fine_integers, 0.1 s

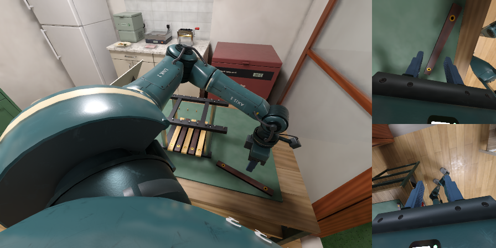R 388 -391 322, 0 1 -100, -73 -68 0, 46. L 434 191 102, -1 0 -100, -86 -51 0, 46. Base. Head 57 43. Camera 74 70 569, 40 62 -68, 84 -54 0
38797,-39131,32152,-28780,12462,116,4554,43399,19143,10169,27295,-15541,-95,4563,0,0,0,9992,7496

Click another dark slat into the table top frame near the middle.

38777,-39126,32154,-28776,12461,119,4554,42506,17181,8936,26176,-17378,-115,4563,-14,12,0,9974,7494
